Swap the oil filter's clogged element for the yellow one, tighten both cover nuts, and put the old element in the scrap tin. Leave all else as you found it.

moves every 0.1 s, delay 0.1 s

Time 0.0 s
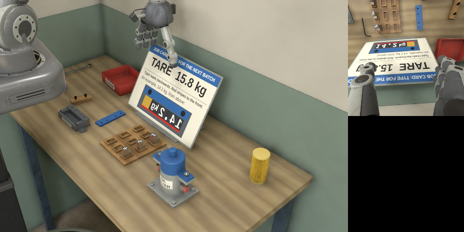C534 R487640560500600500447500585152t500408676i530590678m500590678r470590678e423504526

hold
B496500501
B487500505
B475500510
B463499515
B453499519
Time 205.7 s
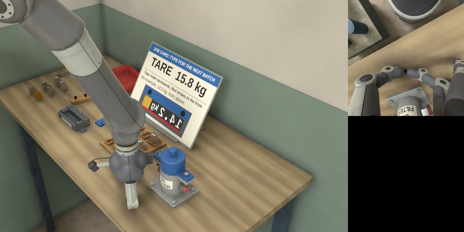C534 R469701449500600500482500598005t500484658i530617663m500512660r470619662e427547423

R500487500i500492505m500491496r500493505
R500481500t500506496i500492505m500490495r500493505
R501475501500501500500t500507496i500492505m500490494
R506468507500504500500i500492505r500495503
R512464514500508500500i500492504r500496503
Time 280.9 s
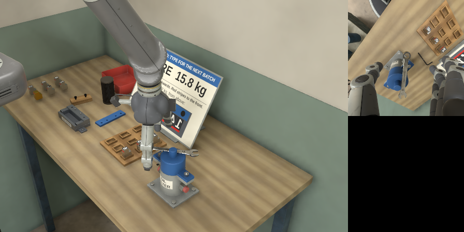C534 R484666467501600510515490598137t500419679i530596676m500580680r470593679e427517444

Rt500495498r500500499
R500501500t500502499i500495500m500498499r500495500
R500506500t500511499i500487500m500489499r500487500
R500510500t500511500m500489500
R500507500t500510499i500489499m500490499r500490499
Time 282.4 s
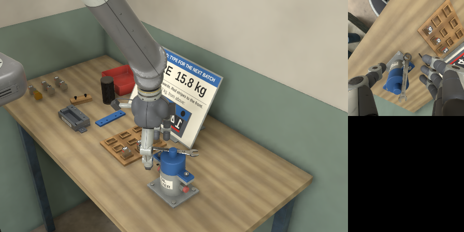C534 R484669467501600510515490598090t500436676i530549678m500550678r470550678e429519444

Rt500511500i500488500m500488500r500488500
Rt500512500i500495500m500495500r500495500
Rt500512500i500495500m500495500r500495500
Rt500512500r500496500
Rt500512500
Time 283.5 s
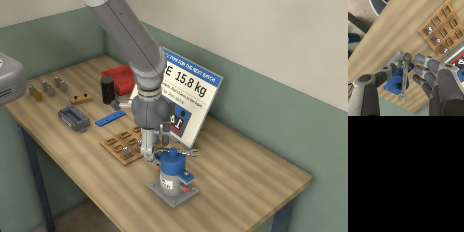C534 R484669467501600510515490598043t500464676i530530678m500531678r470530678e429519444

Rt500502500m500498500r500498500
Rt500504500i500498500m500496500r500496500
Rt500500501i500499500m500499500r500499500
Rt500503500i500498500m500499500r500499500
Rt500501500i500499500
hold
Rt500501500
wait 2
R499500500500502500500
R499500500500504500500t500504500i500496500m500496500r500496500
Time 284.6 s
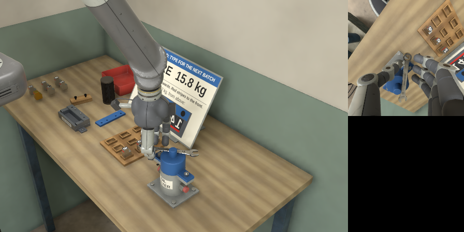C534 R484669467501600510516490598034t500470676i530527678m500527678r470527678e429519444

Rt500505500i500495500m500495500r500495500
Rt500505500i500495500m500495500r500495500
R500500500t500505500i500495500m500495500r500496500
Rt500502500i500499500m500499500r500499500
Rt500502500i500498500m500498500r500498500
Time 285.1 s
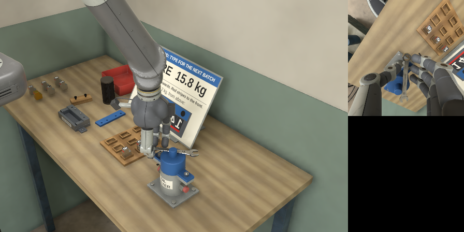C534 R484669467502600510519490598021t500476676i530521678m500521678r470521678e429519444

Rt500502500
Rt500503500i500497500m500497500r500497500
Rt500505500i500495500m500495500r500495500
Ri500495500m500495500
Rt500505500i500495500m500495500r500495500
Rt500499500i500500499m500495500r500495500
Rt500499500i500501500m500495500r500500499
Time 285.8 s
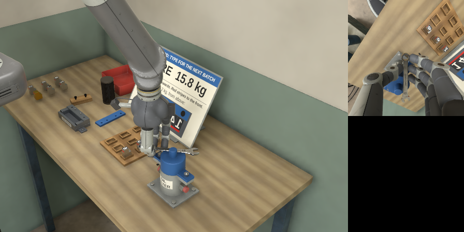C534 R484669467502600510519490598011t500481676i530516678m500515678r470516678e429519444

Rt500502499i500498499m500500499r500499499
Rt500508498i500496499m500499499r500498499
Rt500511496i500494498m500497498r500496499
Rt500511496r500495499
Rm500495498r500494498
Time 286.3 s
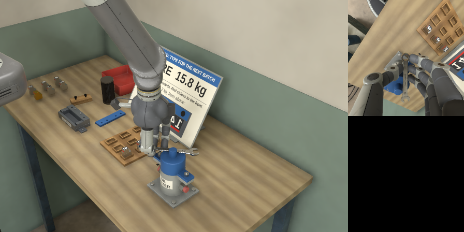C534 R484669467502600510519490598009t500482676i530516678m500514678r470515678e429519444

hold
Ri500494498
hold
R500498500t500511496i500493498m500495498r500494498
R500487500t500518492i500490496m500491496r500490496
R499476500t500520491i500489496m500490496r500489496
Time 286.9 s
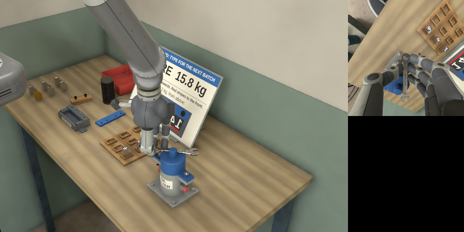C534 R484668467501600510519490598008t500482676i530515678m500514678r470515678e429519444

R496470499500498500500i500489496
R492471497500496500500
R486479495500493500500
R477490492500489500500
R468501489500484500500
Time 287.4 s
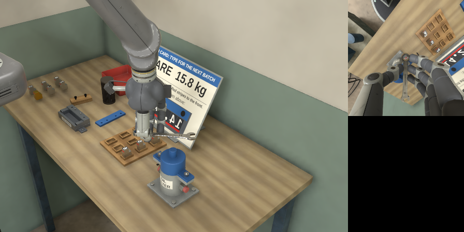C534 R480655465501600509513491599007t500483675i530515678m500513677r470514678e418510445

R460511486499480500500
R459520485499480501500
R463528487500482501500
R474531491500487500500
R484530494500492500500e516515490
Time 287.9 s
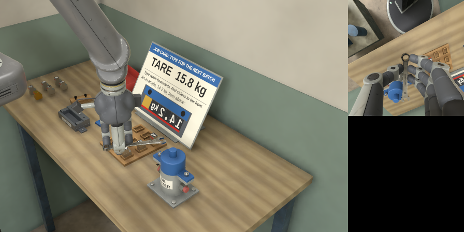C534 R460663459498600508478491597007t500483675i530515678m500513677r470514678e412509440

R493526498e519515494
R498521500499499500500e519513500
R500511500499500500500
R500503500m500491497r500488495
hold
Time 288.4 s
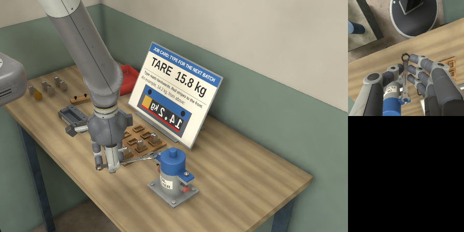C534 R456676457497600508471491595007t500483675i530515678m500513677r470514678e421516436

hold
R501500502500501500500
R502502503500502499500
R503502503
R503502502
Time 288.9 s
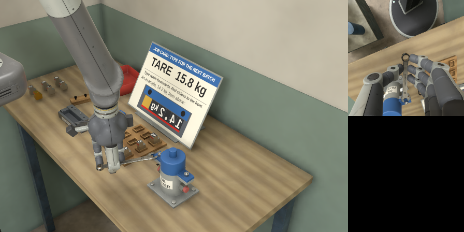C534 R456676458498600508472492596007t500483675i530515678m500513678r470514678e422516437

R503501501
R503501502
R503500503
R503500502
R502500501
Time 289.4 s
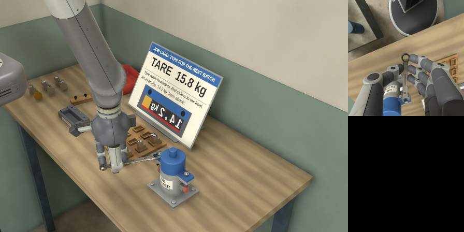C534 R458677459498600508472492596007t500483675i530515678m500513678r470514677e423517438

hold
hold
R502499501
R504499502
R505500503
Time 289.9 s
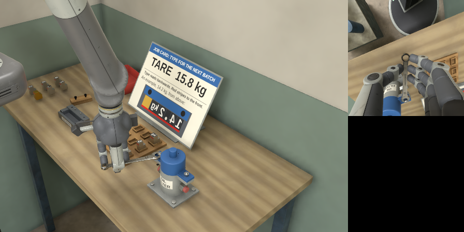C534 R459677459498600508472492596007t500483675i530515678m500513678r470514678e424517438

R504500502
R502500501
R500500502500501500500
R498499508500507500500
R496499515500514500500
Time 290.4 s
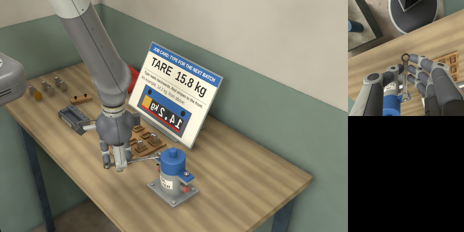C534 R460677460498600508473492596007t500483675i530515678m500513678r470514678e425518439

R496500518500517500500
R497500518500517500500
R499499517500517500500
R500499518500517500500
R501500519500517500500
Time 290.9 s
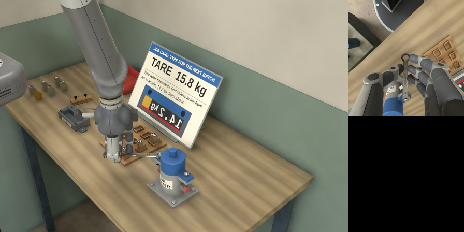C534 R459677471500600508506492599007t500483675i530515678m500513678r470514677e428515449

R502500518500517500500
R504499517500517499500
R505499517500517499500
R506500517500517500500
R507500517500517500500
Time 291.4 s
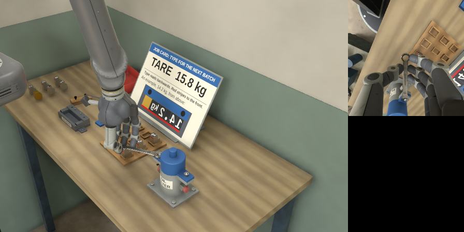C534 R461677481503600508539492592007t500483675i530515678m500513678r470514677e431514461

R509500516500517500500
R509499516500517500500
R511499515500517500500
R512500514500517500500
R512500513500517499500
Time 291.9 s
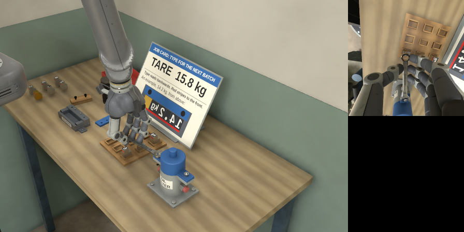C534 R466677489505600506567492574007t500483675i530515678m500513678r470514677e433514472

R513500512500517499500
R515499512500517500500
R515499511500517500500
R516500510500517500500
R515500508500516500500
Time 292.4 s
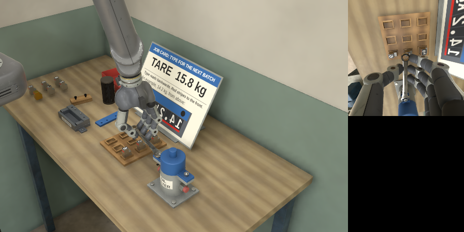C534 R474677496507600505588492547007t500482675i530515678m500513678r470514677e435515482

R510500505500510499500
hold
R501499500
hold
R502500500499501500500
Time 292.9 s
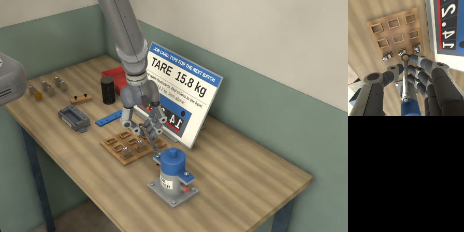C534 R477677498508600504593491536007t500482675i530514678m500513678r470514677e435516486

R508500503499507500500
R516500505500514500500
R519500505500517500500
R520499504500518500500
R520499503500518500500
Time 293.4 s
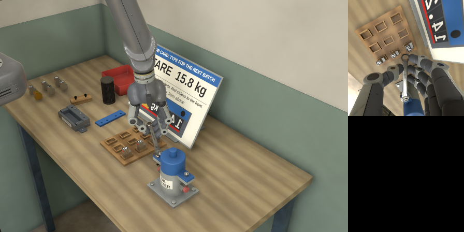C534 R483677500508600502599492515007t500482676i530514677m500513678r470514677e437518491

R521500501500518499500
R521500500500518499500
R521499498500518500500m500493497r500487494
R521499497500518499500
R522499495499518499500
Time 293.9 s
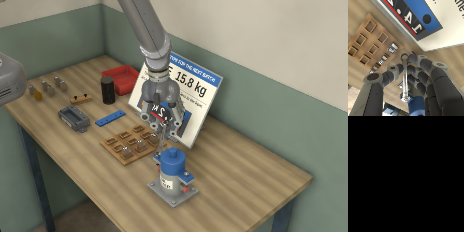C534 R493677500508600499598492480007t500482676i530513677m500512677r470514677e439522497

R521500494499518500500
R520500493500517499500
R514499494500510499500
hold
hold
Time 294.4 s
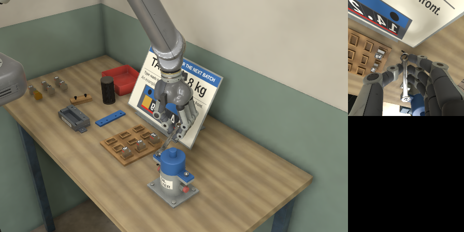C534 R501677498507600497589492456007t500481676i530513677m500512677r470513677e441526501

hold
R510499495500507499500
R516499491500515499500
R518500489499517500500
R519500487499517500500i500493497m500495498
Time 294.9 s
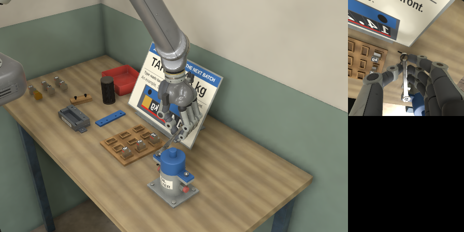C534 R504677496507600496582492443007t500481676i530512677m500512677r470514677e442527502

R518499486500517499500
R517499485500517499500
R516499483499517499500
R515499483499516499500
R510499487499510499500
